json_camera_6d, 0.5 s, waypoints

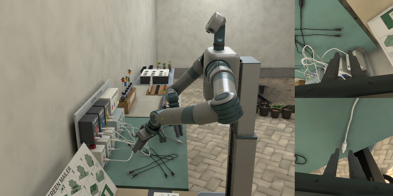R 217 249 1883, 20 97 14, 72 -24 65, 25. L -52 261 1433, -41 67 62, -66 26 -71, 25. Base. Camera 887, -3 -95 -31
{"right": {"position": [0.217, 0.249, 1.883], "rotation": [-0.668, 0.030, 0.744, 0.718, -0.237, 0.654], "gripper": 0.025}, "left": {"position": [-0.052, 0.261, 1.433], "rotation": [0.629, 0.702, -0.335, -0.661, 0.256, -0.705], "gripper": 0.025}, "base": [0.000, 0.000, 0.000]}

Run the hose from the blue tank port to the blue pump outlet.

{"right": {"position": [0.217, 0.259, 1.889], "rotation": [-0.668, 0.030, 0.744, 0.718, -0.237, 0.654], "gripper": 0.025}, "left": {"position": [-0.051, 0.260, 1.436], "rotation": [0.629, 0.702, -0.335, -0.661, 0.256, -0.705], "gripper": 0.025}, "base": [0.000, 0.000, 0.000]}
